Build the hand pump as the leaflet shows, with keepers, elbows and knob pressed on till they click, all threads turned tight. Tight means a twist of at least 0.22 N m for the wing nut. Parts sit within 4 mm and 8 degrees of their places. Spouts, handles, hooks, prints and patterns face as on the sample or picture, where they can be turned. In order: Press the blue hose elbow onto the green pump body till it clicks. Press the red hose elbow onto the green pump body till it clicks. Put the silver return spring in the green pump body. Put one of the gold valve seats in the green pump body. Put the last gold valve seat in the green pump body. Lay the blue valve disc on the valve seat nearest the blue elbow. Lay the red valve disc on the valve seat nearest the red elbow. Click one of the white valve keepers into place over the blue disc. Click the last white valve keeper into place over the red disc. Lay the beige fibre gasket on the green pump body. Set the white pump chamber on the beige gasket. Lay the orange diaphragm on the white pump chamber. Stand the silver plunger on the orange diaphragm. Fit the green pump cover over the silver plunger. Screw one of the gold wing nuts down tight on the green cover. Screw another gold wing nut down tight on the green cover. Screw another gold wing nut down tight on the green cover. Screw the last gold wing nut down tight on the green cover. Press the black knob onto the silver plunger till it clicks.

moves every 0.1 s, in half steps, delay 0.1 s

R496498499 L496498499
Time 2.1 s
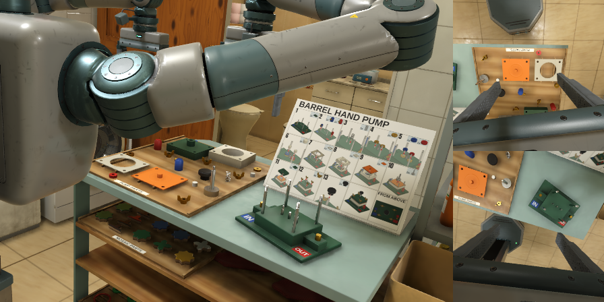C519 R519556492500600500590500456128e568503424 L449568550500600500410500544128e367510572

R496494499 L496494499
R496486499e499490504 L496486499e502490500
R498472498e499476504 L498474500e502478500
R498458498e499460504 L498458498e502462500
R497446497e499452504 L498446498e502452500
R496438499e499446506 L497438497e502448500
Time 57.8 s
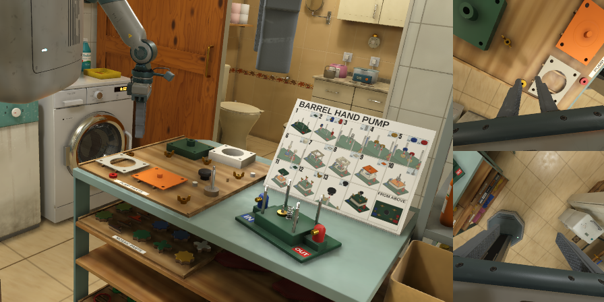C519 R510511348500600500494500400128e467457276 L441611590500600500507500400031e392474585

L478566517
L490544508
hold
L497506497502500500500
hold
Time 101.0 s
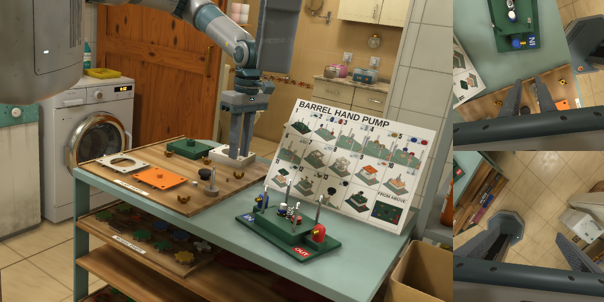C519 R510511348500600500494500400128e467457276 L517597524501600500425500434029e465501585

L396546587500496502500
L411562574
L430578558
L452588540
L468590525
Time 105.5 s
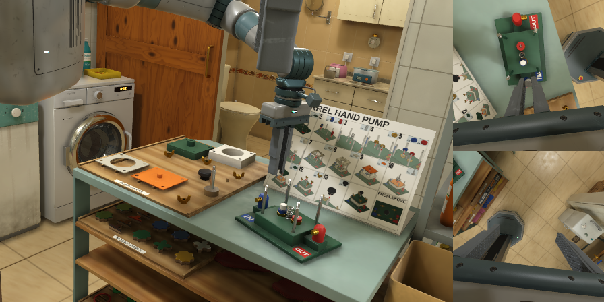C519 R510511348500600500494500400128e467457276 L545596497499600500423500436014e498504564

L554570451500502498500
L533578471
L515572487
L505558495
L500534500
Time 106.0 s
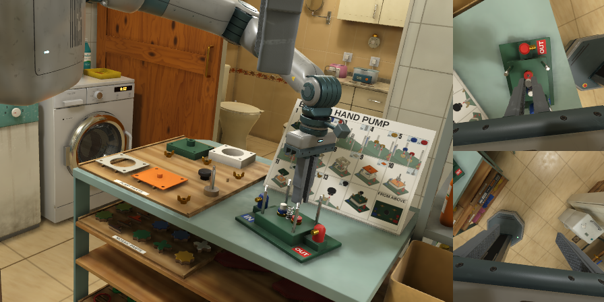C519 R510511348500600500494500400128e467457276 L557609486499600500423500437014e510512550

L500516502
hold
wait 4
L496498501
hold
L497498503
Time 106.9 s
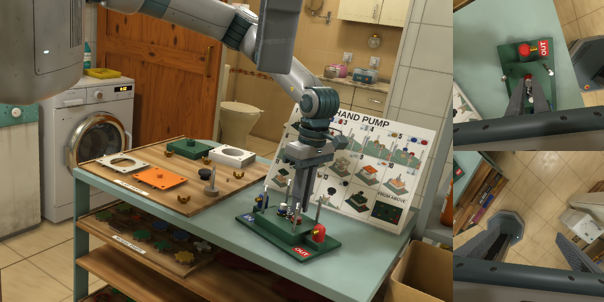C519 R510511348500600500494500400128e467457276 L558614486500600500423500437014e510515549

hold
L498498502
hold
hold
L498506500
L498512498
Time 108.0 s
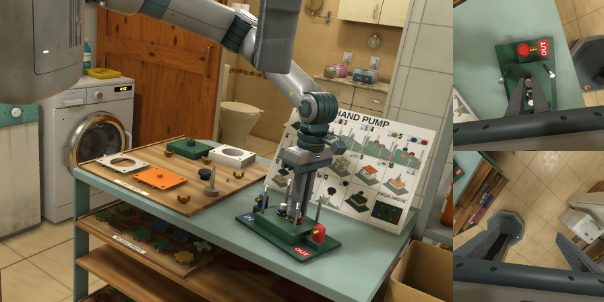C519 R510511348500600500494500400128e467457276 L557617485500600500423500437014e510517548

L498538502
L498540502
hold
L498530502
L497518503
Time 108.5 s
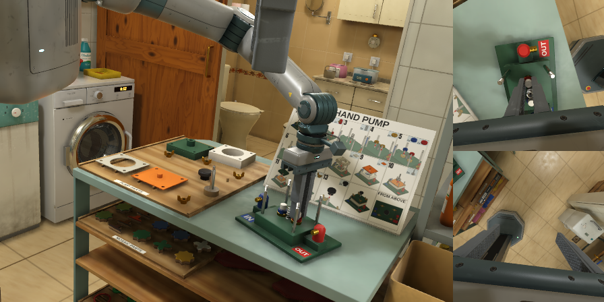C519 R509511348500600500494500400128e467457276 L557618485501600500423501437015e510517547

L497506503
L497498503
L498496502
L498496502
hold
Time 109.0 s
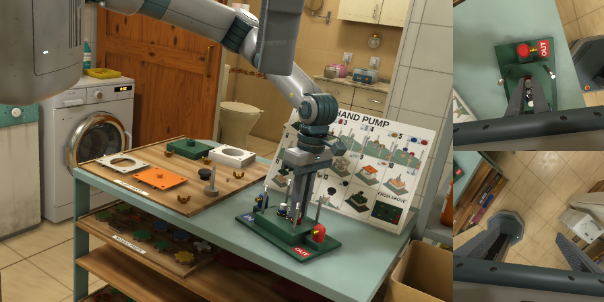C519 R510511348500600500494500400128e467457276 L557618485500600500422500437014e510517548

hold
hold
L498496502500500500512
hold
hold
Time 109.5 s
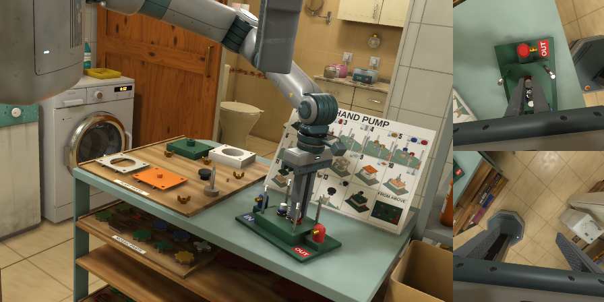C519 R510511348500600500494500400128e467457276 L557618485500600500423500437017e510517548

hold
L498496500
L498482500
L496462501
L488428508
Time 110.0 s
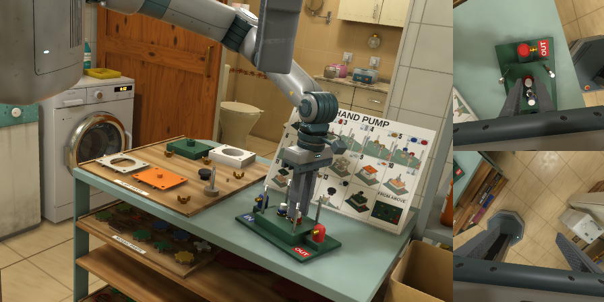C519 R510511348500600500494500400128e467457276 L557616486500600500423500437026e510516548

L476402515500500500540
L449396534500498500540
L423412552500496500540e445448572
L391450572500492500540
L374484584500492502540
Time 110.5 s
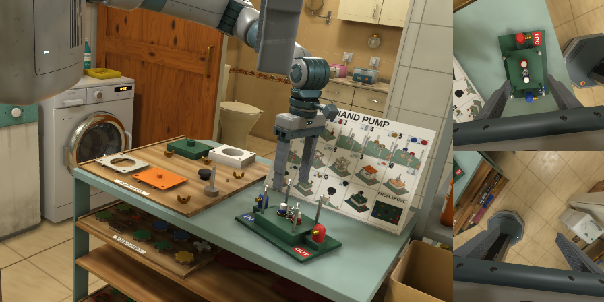C519 R510511348500600500494500400128e467457276 L549598492501600500423501436097e504507558

L364510592500492502517
L362522594500492502500
L362526592500490502500
L361528590500490502500
L363528590500490502500
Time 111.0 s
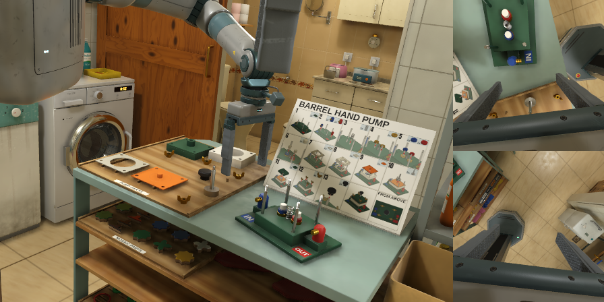C519 R510511348500600500494500400128e467457276 L521600511501600500428500431123e480505577

L362528592502492500500
L363528590500492500500
L363528590500492500500
L363526590500492502500
L363526590500492502500
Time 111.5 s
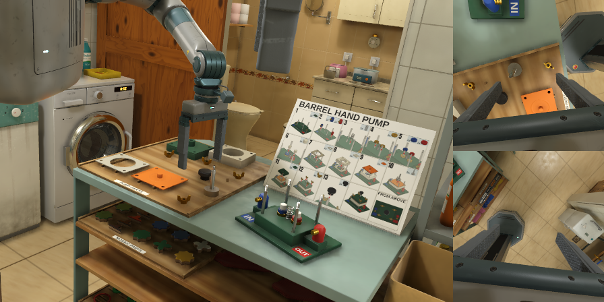C519 R510511348500600500494500400128e467457276 L492607531501600500432500426123e449501590

Re503500503 L363526590502492500500e357450509
L363526590502490500500e360450501
L365526588500490500500
L363526590500490500500
L363528590500492500500
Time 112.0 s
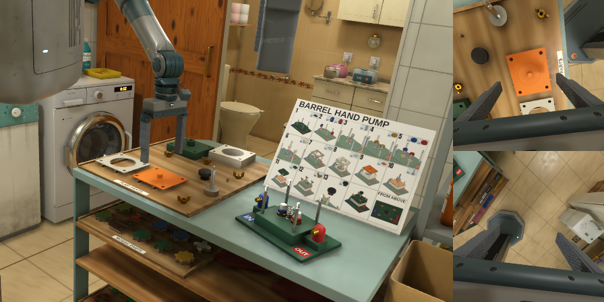C519 R510511348500600500494500400128e467457276 L463613550500600500437500422123e418490592

L365526590502492500500e407448477
L377526581500492500500
L396524569
L426528547500496500500
L457530527
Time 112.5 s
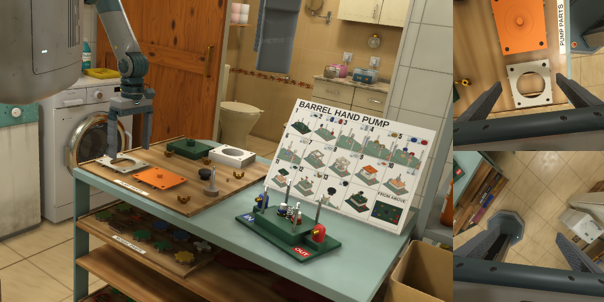C519 R510511348500600500494500400128e467457276 L438619568501600500442500419123e399479588

L481524510
hold
hold
hold
hold
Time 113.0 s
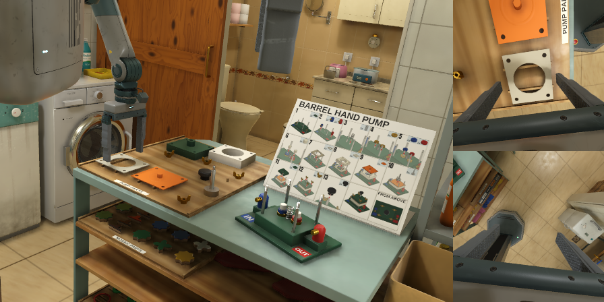C519 R510511348500600500494500400128e467457276 L434623570500600500442500418123e398480588

hold
hold
L500500498
hold
hold
L498498498
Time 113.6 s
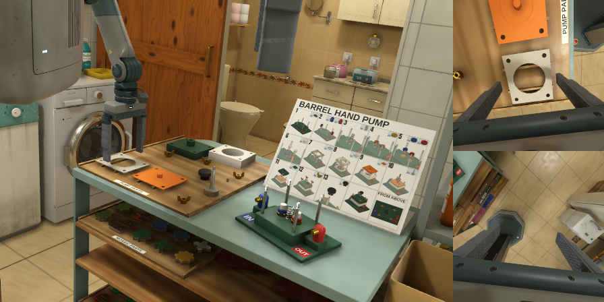C519 R510511348500600500494500400128e467457276 L434623570500600500442500418123e398480588

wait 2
L497510497
L495524497
L495532497
L496532499
L496520499
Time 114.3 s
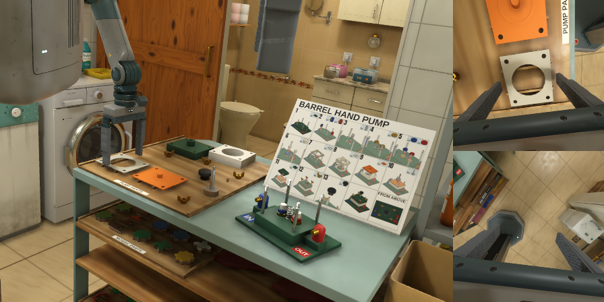C519 R510511348500600500494500400128e467457276 L434626570501600500442500418123e400483589

L498510500500500500482
hold
hold
hold
L498496498
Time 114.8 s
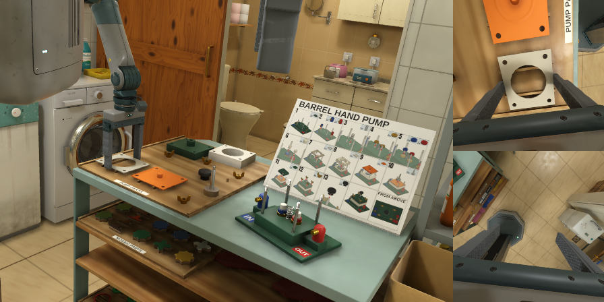C519 R510511348500600500494500400128e467457276 L434629570500600500442500418109e401485589

L498482498500500500495
L501464496
L513438489
L532418476500502500500
L564418455500504500500
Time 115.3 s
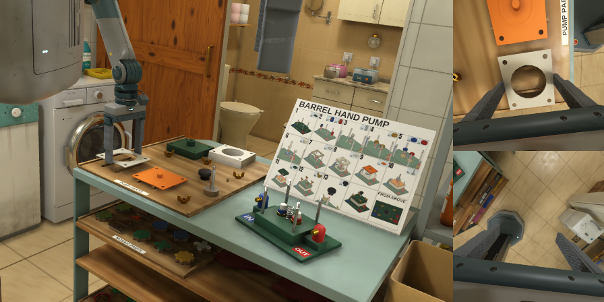C519 R510511348500600500494500400128e467457276 L435622569500600500442500418109e399481588

L592430437500506500500e523502505
L616452422500508500500e553534518
L627466418500510500500e579554524
L628474416500510500500
L628476414500508500500
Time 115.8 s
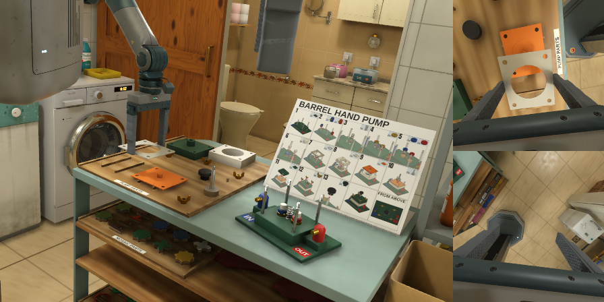C519 R510511348500600500494500400128e467457276 L456610555500600500438500421109e405482590

L629476412500508500500
L629476412500508498500
L629476412500510498500
L629476412500510498500
L630478413500508500500
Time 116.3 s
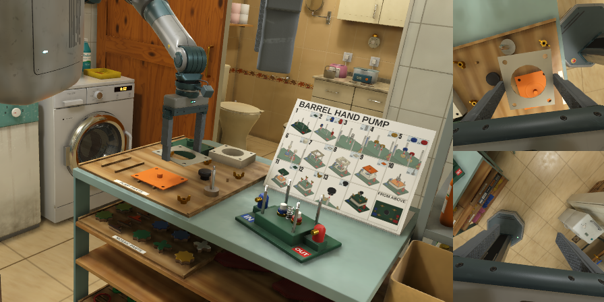C519 R510511348500600500494500400128e467457276 L484605537500600500433500426109e432495592

L630478413500508500500e653540469
L630476413500508498500e651532458
L630476413498510498500e647526447
L628476414500510498500e643520440
L628476414500508498500e636516434
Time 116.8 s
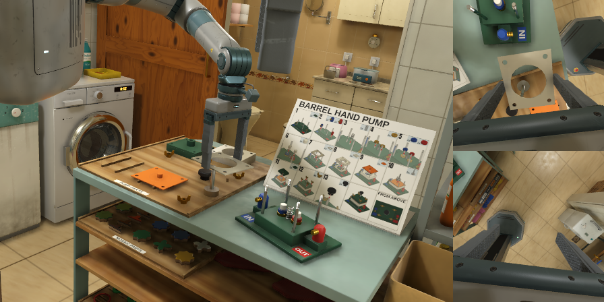C519 R510511348500600500494500400128e467457276 L512601518500600500429500430109e464504585

L628476414500508498500e631508427
L628476414500508498500
L626476414498508498500
L621478417498508498500
L602494431500508498500
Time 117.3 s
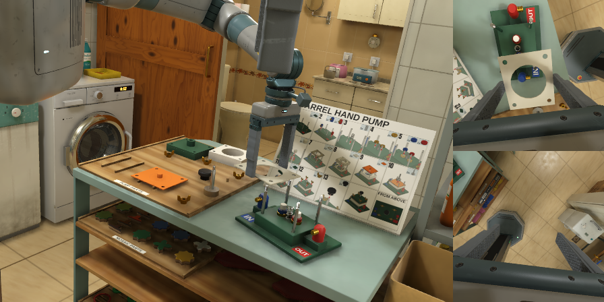C519 R510511348500600500494500400128e467457276 L540596500500600500425500434109e492506569

L580512446500506498500
L548530468
L524536483
L507526495
hold
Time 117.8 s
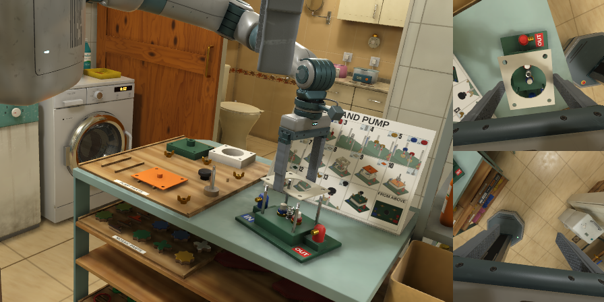C519 R510511348500600500494500400128e467457276 L554600490500600500422500437109e505509557

L498502502
hold
hold
L498504500
L498510502500502500500
L496516501
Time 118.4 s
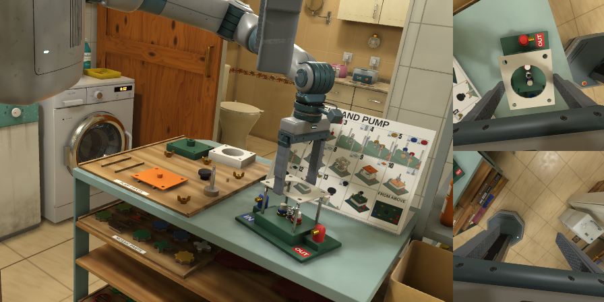C519 R510511348500600500494500400128e467457276 L554602490500600500422500437109e505510556

L498520502
L498528500
L498536500
L498542500e507518487
L498544500
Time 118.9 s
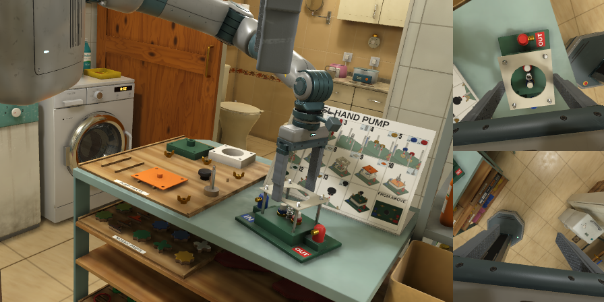C519 R510511348500600500494500400128e467457276 L554607490500600500422500438109e505513555

L498546500
L496546501
L498546502
L498540500
L498534500
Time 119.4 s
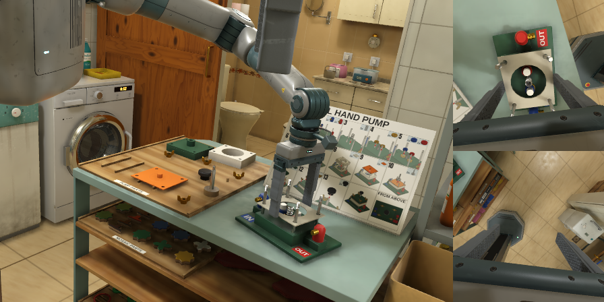C519 R510511348500600500494500400128e467457276 L554617490500600500422500437109e506518553

L498524500
L498512502
L498504502
hold
hold
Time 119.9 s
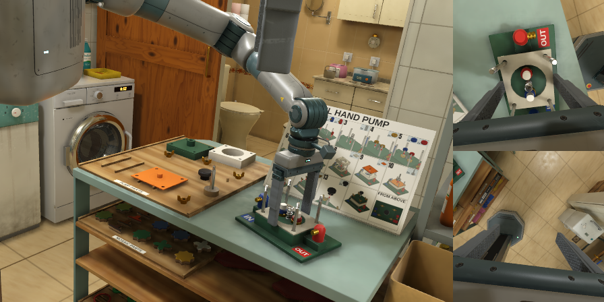C519 R510511348500600500494500400128e467457276 L554622490500600500422500438109e506520552

L498498500
hold
hold
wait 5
L498498500500500500511
hold
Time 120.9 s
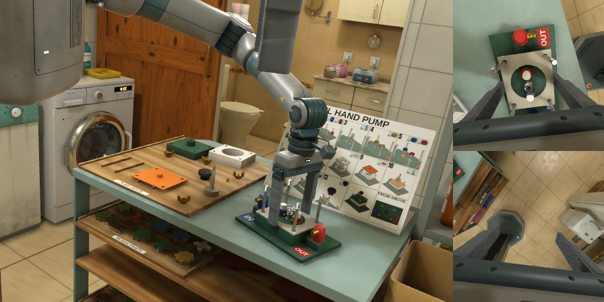C519 R510511348500600500494500400128e467457276 L554622490500600500422500437109e506520552

hold
L498490502
L497476503
L497444505
L496410507500500500503
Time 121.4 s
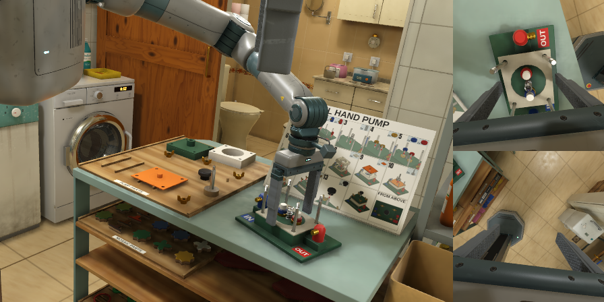C519 R510511348500600500494500400128e467457276 L554621490500600500422500437120e506520552

L491384523500498500500
L479378547500496502500
L465398582500492502500
L454432615500490502500e417452584
L444470639500488500500e401468586
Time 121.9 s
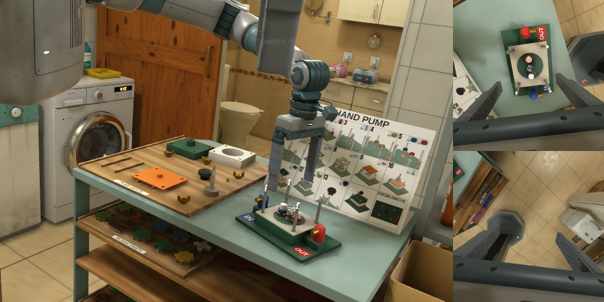C519 R510511348500600500494500400128e467457276 L551599497500600500423500436123e500509562

L440498648500486500500e391480582
L439512652500486500500e389484573
L439518650500486500500
L439518650500486500500
L439518650502486500500
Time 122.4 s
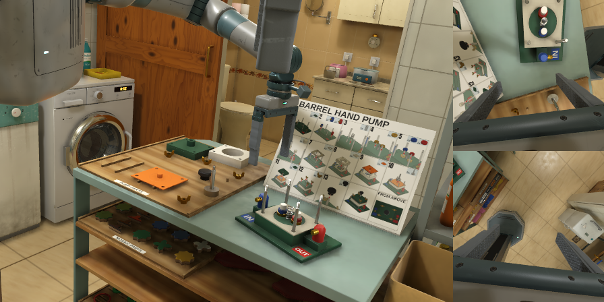C519 R510511348500600500494500400128e467457276 L540597528500600500430500429123e477503580

L439518650502486500500
L441518651502488500500
L443518653500488500500
L449518654500486500500
L459518655500486500500
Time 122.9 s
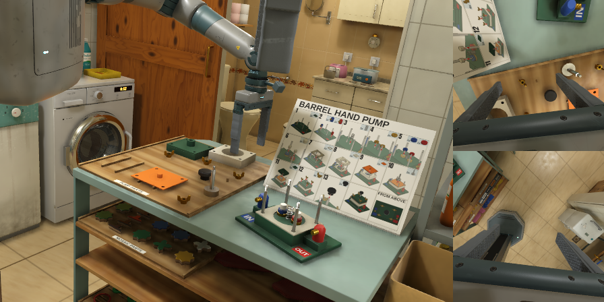C519 R510511348500600500494500400128e467457276 L528602560500600500437500422123e454500589

L469518657502486500500
L479520657502486500500
L488522655502486500500
L496534636502488500500
L500554607502492498500
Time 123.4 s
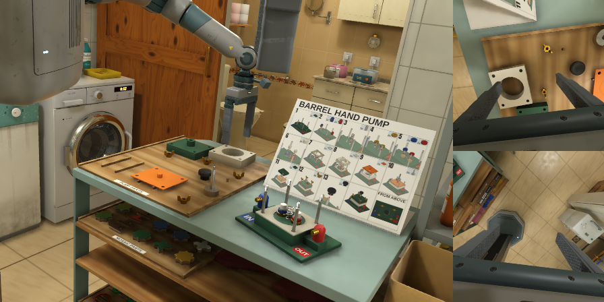C519 R510511348500600500494500400128e467457276 L521606594499600499445499416123e446499591

L501564568e548522488
L500562535502498498500e540524488
L499540512e528516492
L498520502
hold
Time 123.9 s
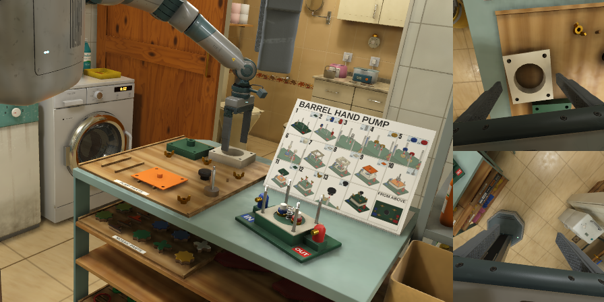C519 R510511348500600500494500400128e467458276 L522618609500600499449499414123e454504589

hold
hold
L499500496
L497514493
L495530493
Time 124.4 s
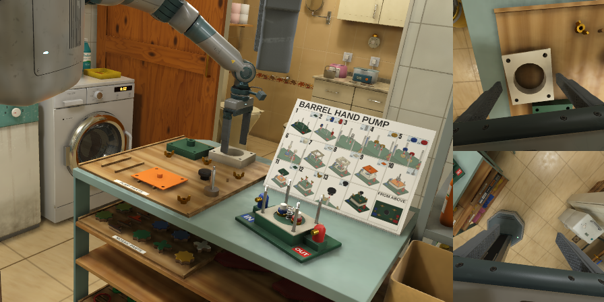C519 R510511348500600500494500400128e467457276 L522619609500600500449500414123e454504588

L495542493
L497542495
L497528497
L496512499500500500479
hold
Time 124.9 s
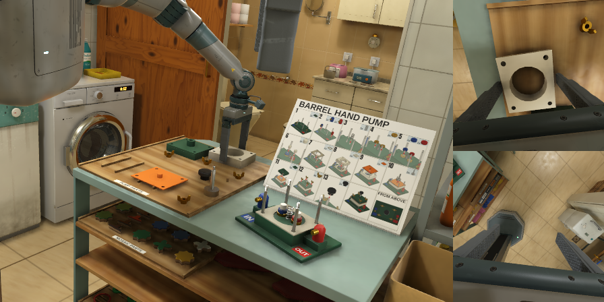C519 R510511348500600500494500400128e467457276 L521627608500600500449500414123e457507587

hold
hold
L498494498
L499482496
L498466489500502500490
L499448469
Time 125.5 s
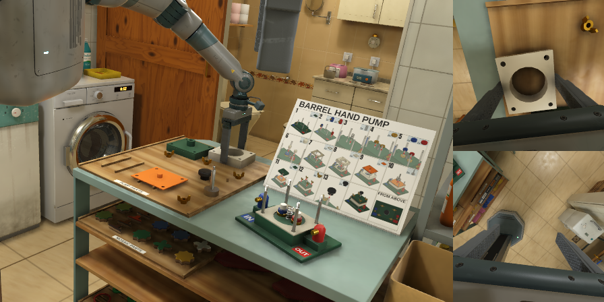C519 R510511348500600500494500400128e467457276 L521627608500600500449500414109e457507587

L497438442500504500500
L499436405500508500500
L502444375500510500500
L507452358500512500500
L513456351498512500500
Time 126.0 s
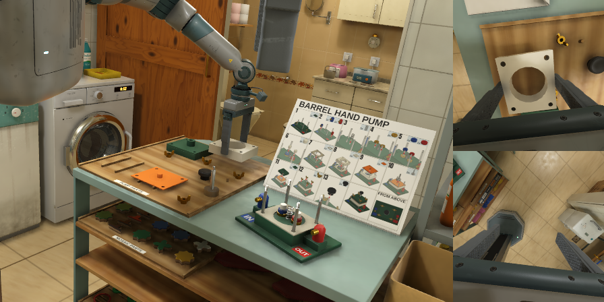C519 R510511348500600500494500400128e467457276 L521616595500600500445500416109e450502590

L523456353498512500500
L529456355498512500500e541498491
L538456357500512500500
L544456358500512500500
L548456359500512502500
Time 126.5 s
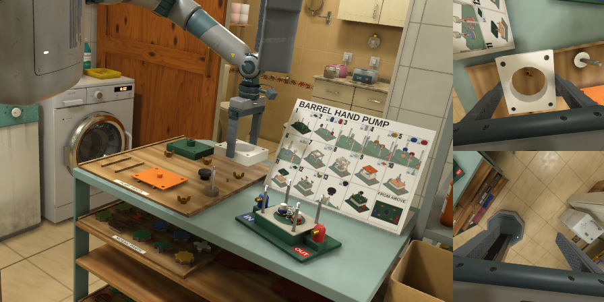C519 R510511348500600500494500400128e467457276 L526608564500600501438501421109e454501589

L550456360498512500500
L550456360498512500500
L550458360498512500500
L550458360500512500500e606508446
L550458360500512500500e608502440
